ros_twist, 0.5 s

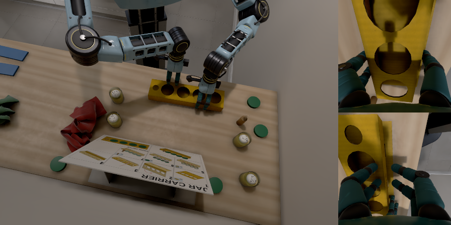R 323 36 921, 0 0 -100, -90 43 0, 25, tips 19 -40 131, 19 1 127, -19 1 127, -19 -37 130. L 444 138 888, 9 -5 -99, -89 45 -11, 97, tips 19 58 134, 19 -55 129, -19 -54 129, -19 73 128. Base. Camera 780 -145 1648, -36 14 -92, 27 96 4

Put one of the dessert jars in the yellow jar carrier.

right_twist: {linear: {x: 0.001, y: -0.007, z: 0.012}, angular: {x: 0.00, y: 0.00, z: 0.00}}
right_gripper: {position: 0.047}
right_thumb: {thumb_x: 0.000, thumb_y: 0.008, thumb_z: 0.000}
right_index: {index_x: 0.000, index_y: 0.070, index_z: 0.008}
right_middle: {middle_x: 0.000, middle_y: 0.071, middle_z: 0.008}
right_ring: {ring_x: 0.000, ring_y: 0.000, ring_z: 0.000}
left_twist: {linear: {x: 0.000, y: 0.000, z: 0.000}, angular: {x: 0.00, y: 0.00, z: 0.00}}
left_gripper: {position: 0.111}
left_thumb: {thumb_x: 0.000, thumb_y: 0.016, thumb_z: -0.007}
left_index: {index_x: 0.000, index_y: -0.027, index_z: 0.004}
left_middle: {middle_x: 0.000, middle_y: -0.028, middle_z: 0.004}
left_ring: {ring_x: 0.000, ring_y: -0.015, ring_z: 0.005}
cmd_vel: {linear: {x: 0.000, y: 0.000}, angular: {z: 0.000}}
